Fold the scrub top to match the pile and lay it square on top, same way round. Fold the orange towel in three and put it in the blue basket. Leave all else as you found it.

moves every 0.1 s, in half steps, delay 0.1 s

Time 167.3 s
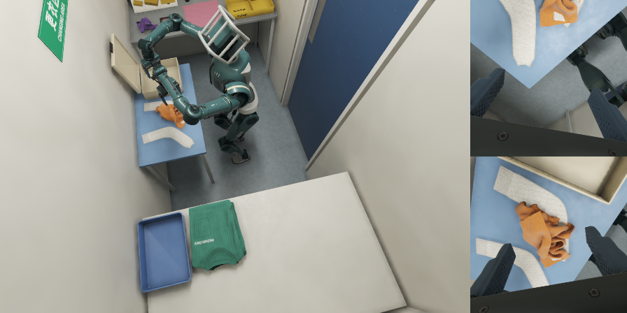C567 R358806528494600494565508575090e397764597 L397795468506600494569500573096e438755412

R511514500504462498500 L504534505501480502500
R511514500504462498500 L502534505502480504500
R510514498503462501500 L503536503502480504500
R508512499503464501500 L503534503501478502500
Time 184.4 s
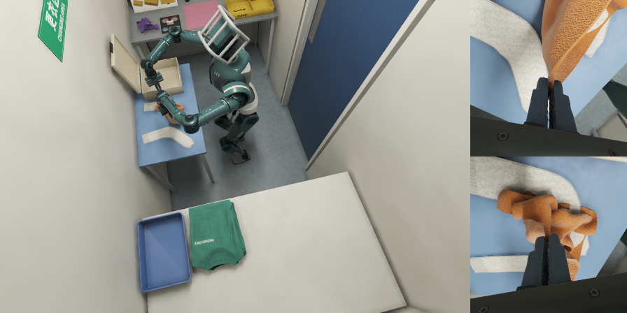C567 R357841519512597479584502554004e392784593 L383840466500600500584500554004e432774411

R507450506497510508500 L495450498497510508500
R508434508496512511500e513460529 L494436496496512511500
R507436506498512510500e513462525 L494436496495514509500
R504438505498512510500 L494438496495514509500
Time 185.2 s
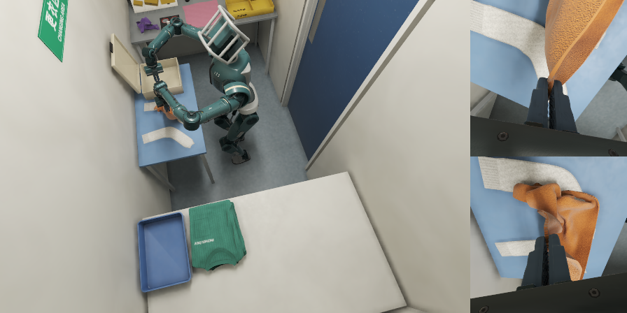C567 R359819521497597475590513541004e397773601 L381819465488599495590513541004e435764410

R506436504498512510500 L497438497495512509500
R506438504498510510500 L497436497496512511500
R506438504498508510500 L497436497496510511500
R507438501496506511500 L497438497494506511500
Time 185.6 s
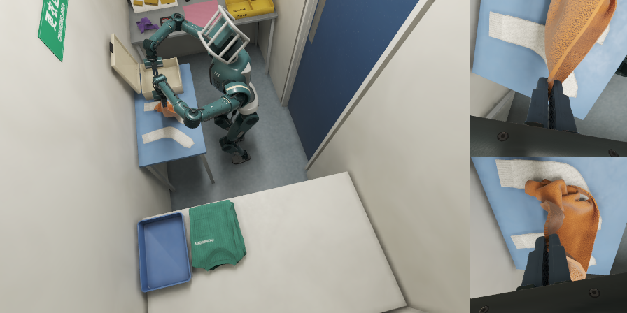C567 R360806522488596474592520533004e399768603 L380805464481598494592520533004e438758410

R505436502497504512500 L497438497495504513500e515468504
R506438504497504512500 L497436497497504512500e517468503
R507436501497504512500 L497436497497504512500e516470502
R507436501497504512500 L496436495497504512500
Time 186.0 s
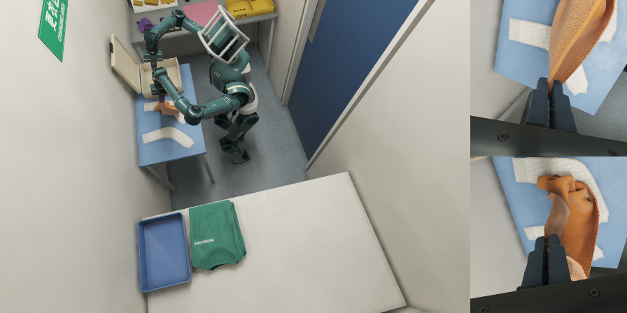C567 R361793522479594472591529529004e401763605 L380792464473596491591529529004e441752411

R505436502497504512500 L497436497496504515500
R505438502497504512500 L497436497496504515500
R505436502497504512500 L497436497495504513500
R505436502497504512500e515470500 L497436497497504512500
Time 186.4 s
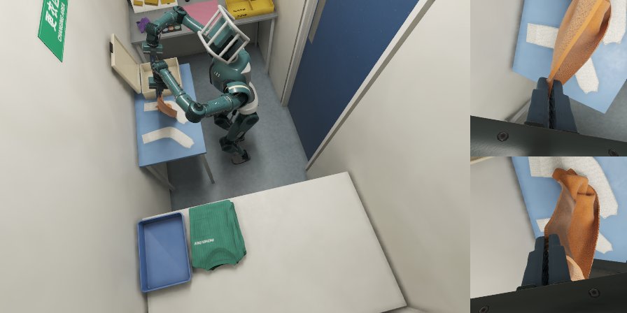C567 R363780523470591471589538526004e403757605 L379779463463593490589538525004e444747411

R505436502497504512500 L497436497497504512500
R505436502497504512500 L497436499497504512500e515474509
R504436500497504512500 L497436499495504513500e516470511
R503436503494504511500 L499438498495504513500e515474509
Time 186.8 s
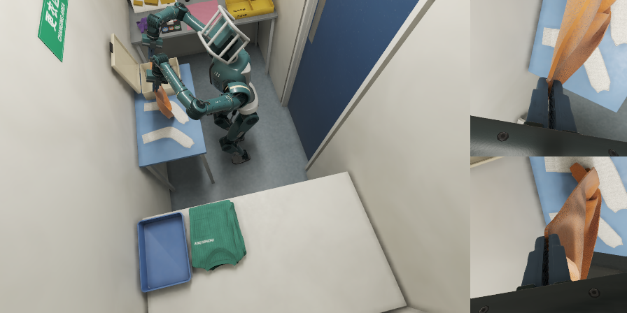C567 R364767523461587469586546522004e406751605 L379765463456589489586546522004e446743413

R504440500496502511500 L498440496497504512500e512480508
R503462501499502507500 L499460498
R502486499 L500484500500500504500
hold
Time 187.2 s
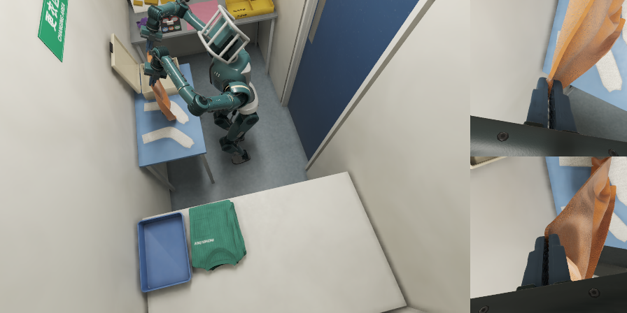C567 R365755523455583468583552519004e408747604 L379754462449585488583552519004e448738414

hold
hold
hold
hold
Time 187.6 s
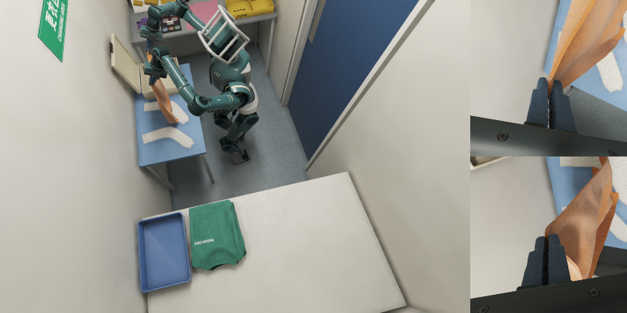C567 R365755523455583468583553519004e408747604 L379754462448585488583553519004e449738414

hold
hold
hold
hold
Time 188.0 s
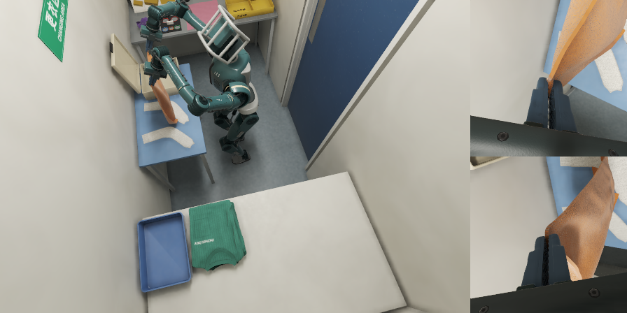C567 R365755523455583468583553519004e408747604 L379754462448585488583553519004e449738414

hold
hold
hold
hold
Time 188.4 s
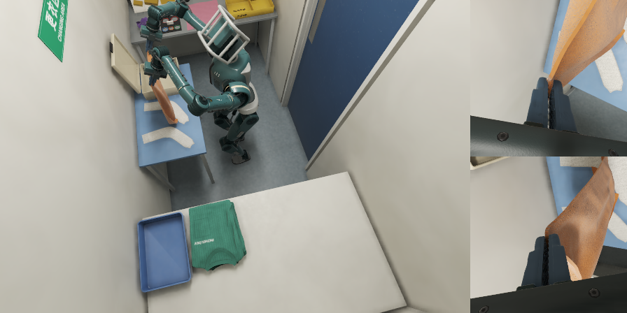C567 R365755523455583468583552519004e408747604 L379754462448585488583553519004e449738414

hold
hold
hold
hold
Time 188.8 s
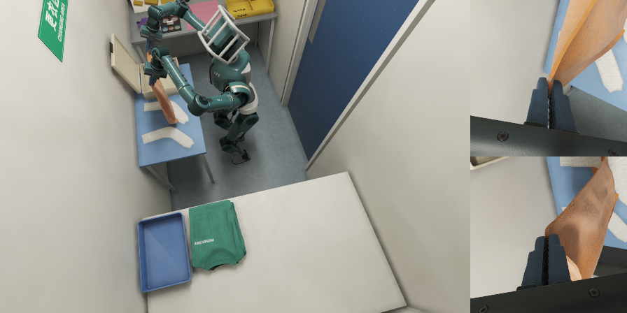C567 R365755523455583468583552519004e408747604 L379754462448585488583553519004e449738414

hold
hold
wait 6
R500496500 L500498500
R500486500e501488502 L500488500e501488502
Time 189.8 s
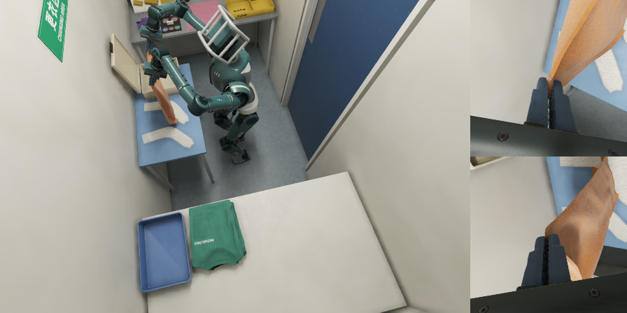C567 R365755523455583468583553519004e408747604 L379754462448585488583553519004e449738414

R500472500e501472502 L500472500e500470500
R500456500e501458502 L500456500e501456502
R500446500e502452499 L500446500e500452504
R500448500e501454497 L500446500e500454504
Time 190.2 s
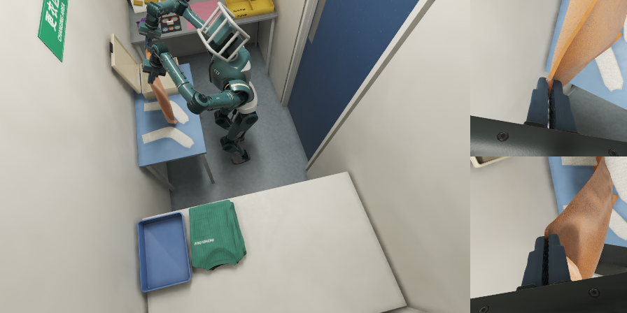C567 R365749523454583468583553519004e408742603 L379749462448585488583553519004e449733415

R500456500e500458500 L500454500e499456503
R500460500e499460503 L500460500e500458500
R500458500e501458502 L500458500e500458500
R500458500e501458502 L500458500e500458500
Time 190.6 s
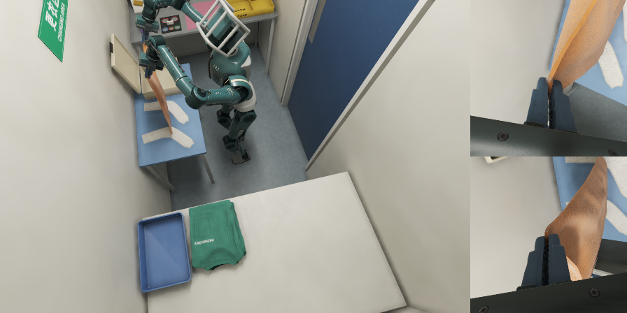C567 R365739523455583468583553519004e408732603 L379738462448585488583553519004e449724415

R500460500e499460503 L500462500e499458498
R500472500e499464507 L500472500e500462496
R500486500 L499486498
hold
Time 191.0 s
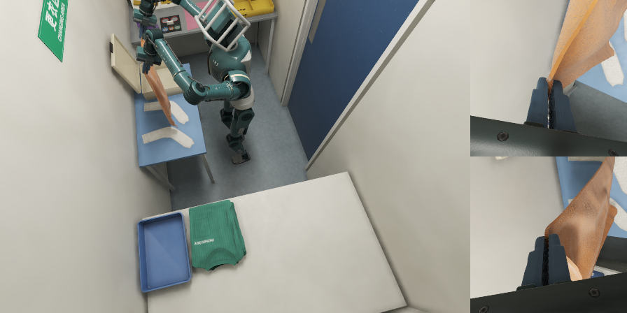C567 R365732523455583468583553519004e408724603 L379731462448585488583553519004e449715415

hold
R500498500
hold
hold
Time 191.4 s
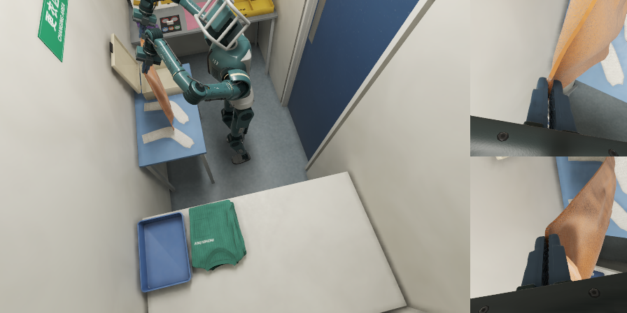C567 R365731523455583469583552519004e408723604 L378730462448585488583553519004e449715414

hold
hold
hold
hold
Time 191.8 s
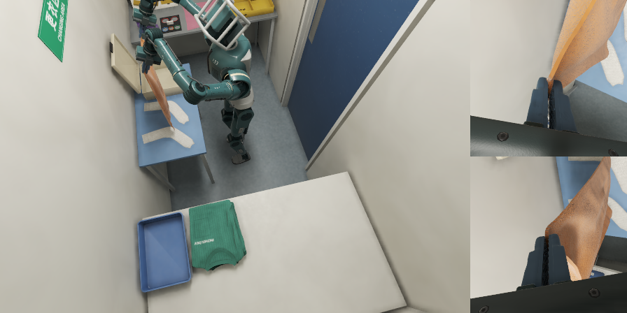C567 R365731523455583468583552519004e408723604 L379730462448585488583553519004e449715414

B500501503
B500502508
B501503515
B501504523
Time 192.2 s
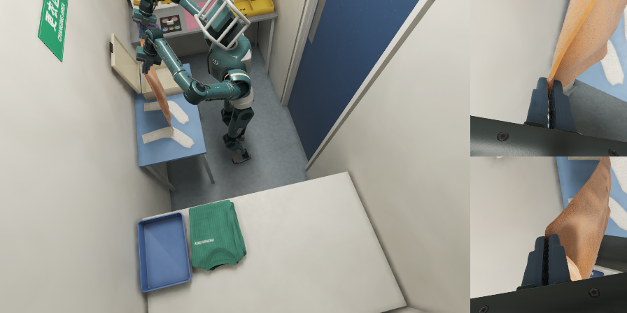C567 R365731522455583468583553520004e408723602 L379730461448585487582553520004e450714414

B501505530
B501507537
B501508543
B502509550
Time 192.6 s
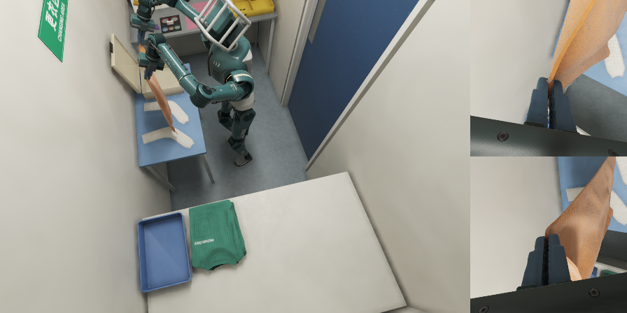C567 R365731510458583464581552526004e401723593 L384730450450585483581553526004e458715409

B502510555
B502511561
B502512566
B502513571
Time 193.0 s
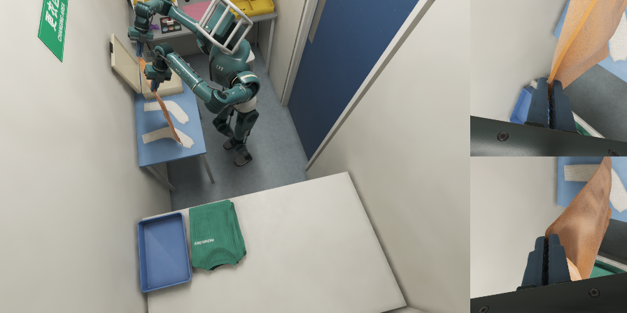C567 R367731486464583458576552539004e390723574 L396730430453585476575553538004e476715400

B502514575
B502515578
B502515581
B502516584
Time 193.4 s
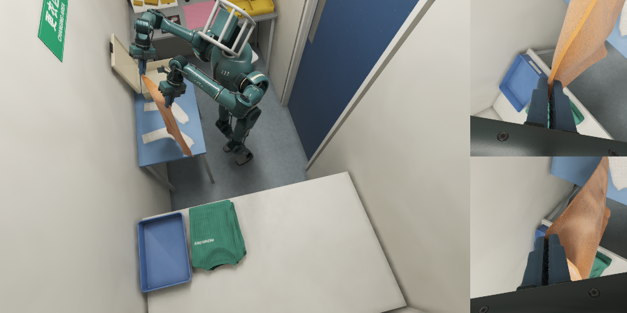C567 R378731454473583452566552554004e381723545 L417730406459585466565553554004e502715394

B502516587
B502516588
B502516588
B502517588
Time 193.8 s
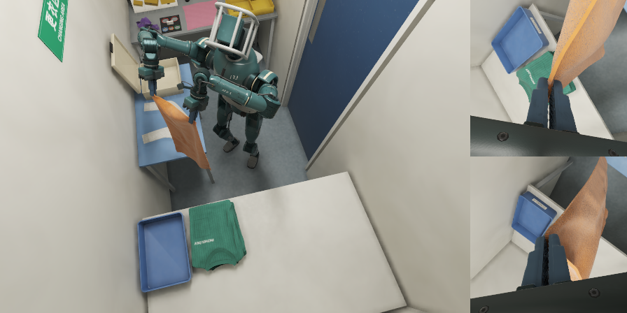C567 R398731421486583447550552569004e379723510 L448730384468585457550553568004e533715394

B502517588
B502516587
B502515586
B503515584
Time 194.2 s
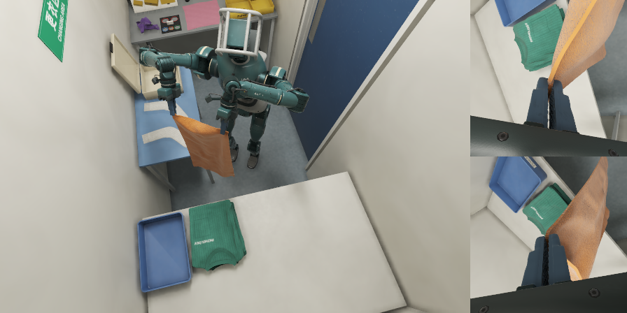C567 R426731394500583445531552579004e385723475 L484730370480585451531553579004e564715401

B503515581
B502515577
B502514573
B502513569
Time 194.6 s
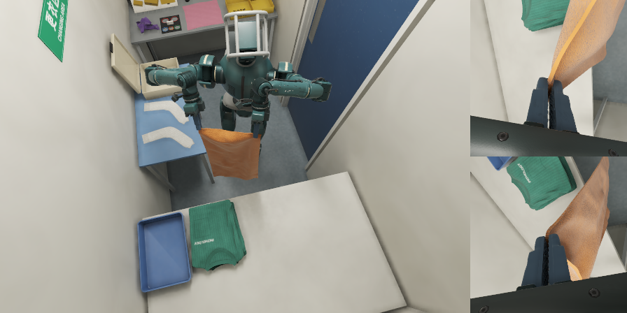C567 R458731375513583446512552584004e398723445 L520730366492585447512553584004e590715415

B502511564
B501511559
B501510553
B501509547
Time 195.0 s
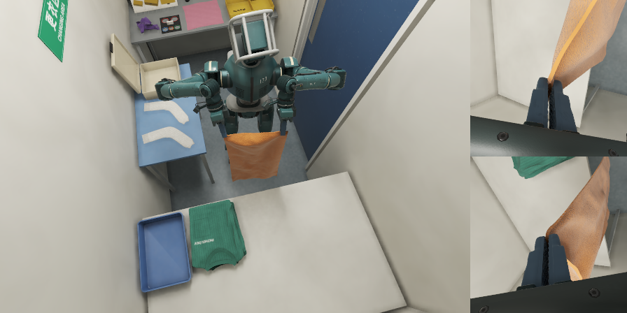C567 R485731366523583450496552585004e414723424 L548730369502585447496553585004e607715430

B502507541
B502506534
B501505527
B500504520
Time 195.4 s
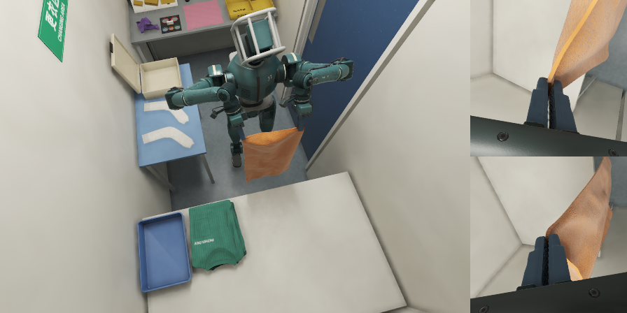C567 R504731364529583453485552584004e426723411 L566730374509585447486553583004e617715442

B500502513
hold
hold
hold
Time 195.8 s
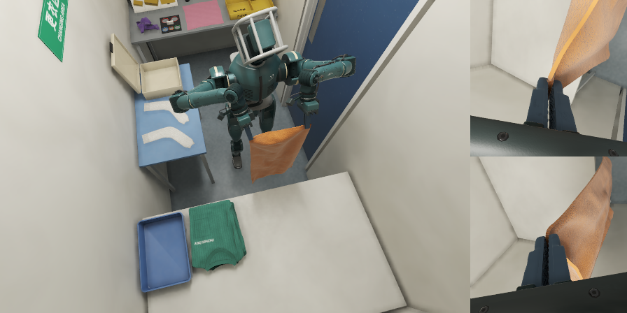C567 R511731363531583454482553583004e431723408 L572730377511585448482553583004e620715446

hold
hold
hold
hold
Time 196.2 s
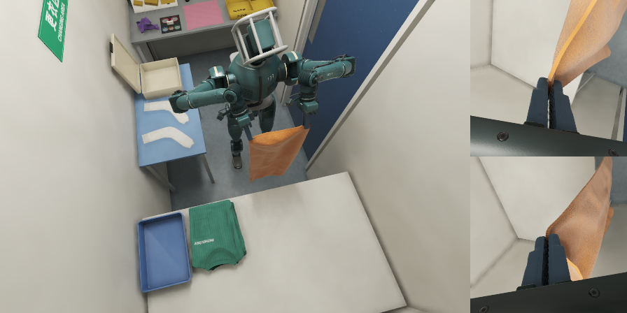C567 R510731363531583454482553583004e430723408 L571730376511585448482553583004e620714446

hold
hold
hold
hold
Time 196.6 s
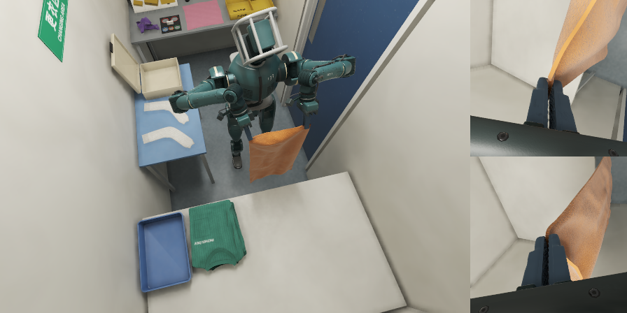C567 R510731363531583454482553583004e430723408 L571730376511585448482553583004e620714446

hold
hold
hold
hold
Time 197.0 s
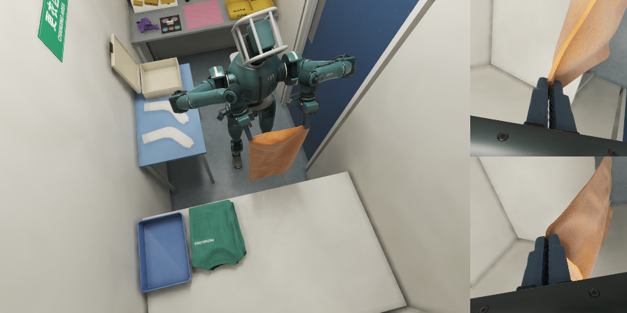C567 R510731363531583454482553583004e430723408 L571730376511585448482553583004e620715446

hold
hold
hold
hold
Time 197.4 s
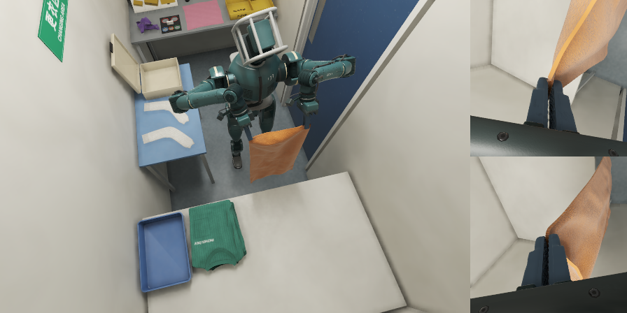C567 R510731363531583454482553583004e430723408 L571730376511585448482553583004e620715446

hold
hold
hold
hold
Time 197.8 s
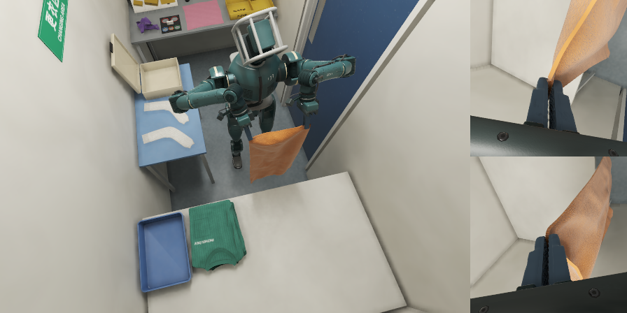C567 R510731363531583454482553583004e430723408 L571730376511585448482553583004e620715446

hold
hold
hold
hold
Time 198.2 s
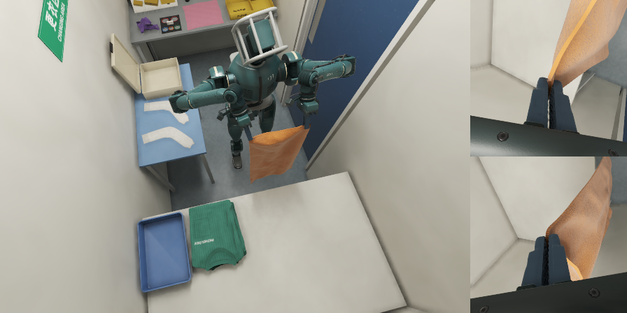C567 R510731363531583454482553583004e430723408 L571730376511585448482553583004e620715446

hold
hold
hold
R500538500503500501500 L501540502503500501500
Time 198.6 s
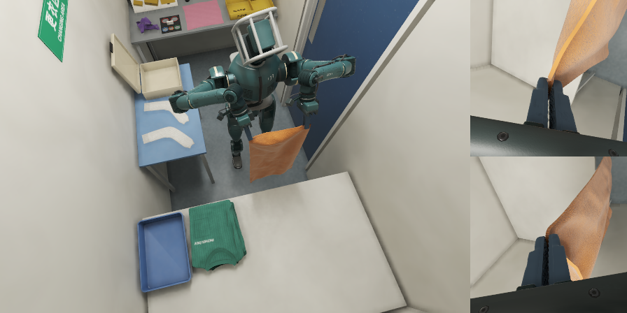C567 R510731363531583454482553583004e430723408 L571730376511585448482553583004e620715446

R500578500504500500500 L501578502505500502500
R501600497505500502500 L502600499505498502500
R501598497505500502500 L502598499505498502500e524534494
R499596498505500502500 L503596501507498501500e521532493
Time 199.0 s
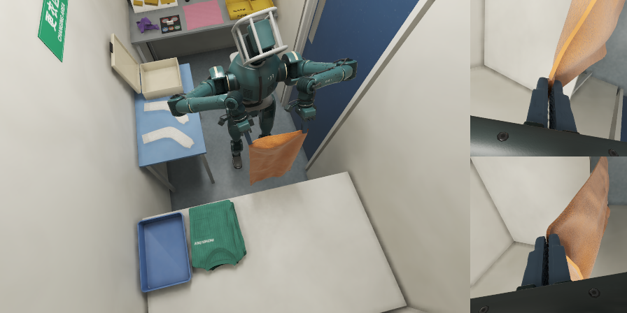C567 R510744363530585456482550584004e427729406 L572743376511586450482551584004e624720444

R499596498506498499500 L503594503507500501500e518534492
R501598497506498499500 L502596499507500501500e517538488
R502598495505500502500 L502598499507500501500e514540487
R502594495505500502500 L502596499506498504500e512538488
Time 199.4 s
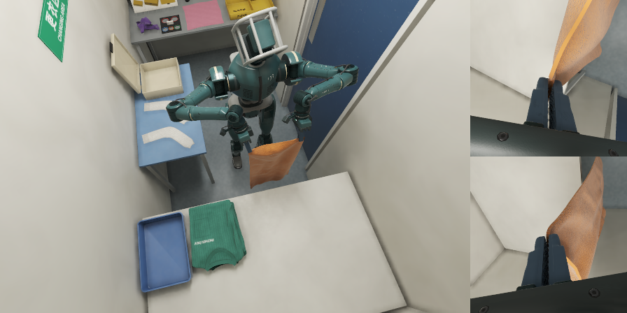C567 R510765363530586460481547586004e424737405 L572763376510588454481547586004e628727443

R501594497507500501500 L502596499506498504500e510538487
R500594496509500500500 L501596497508500503500e506540484
R501596493510500502500 L500596496510500502500e503542481
R500598491510500502500 L501596493512500501500e500542480
